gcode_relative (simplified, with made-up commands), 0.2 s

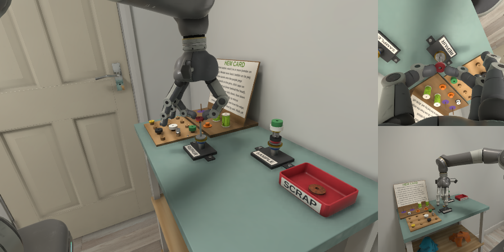R 546 123 106, 0 0 -100, -71 71 0, 16, tips 0 -22 159, 30 95 176, 0 17 160, -30 95 176. Base. Camera 293 -341 300, 40 84 -38, 89 -46 -8

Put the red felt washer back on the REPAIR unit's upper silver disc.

G91 G1 X-0.1 Y0.1 Z-9.2 A0.0 B0.0 C0.0 S0.7
